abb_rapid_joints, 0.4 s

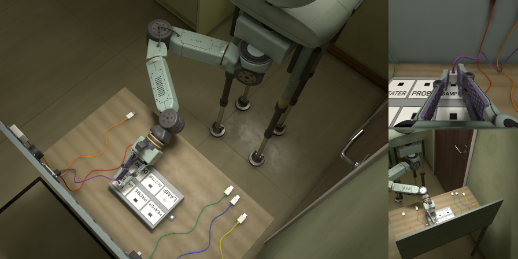R joints 73 95 -86 127 -150 60 78, 834 -79 87, 94 -7 -35, -7 -100 0, 17. Torso joints 518. Camera 1004 316 1250, -35 -25 -90, -63 77 3
MoveAbsJ [73.1,94.9,-86.4,126.8,-150.4,60.1,77.6], vmax, fine, tool0;
g_MoveTo 16.9;
Set_torso [517.7];

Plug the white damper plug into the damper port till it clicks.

MoveAbsJ [73.0,92.5,-88.6,126.8,-153.4,60.0,77.8], vmax, fine, tool0;
g_MoveTo 0.4;
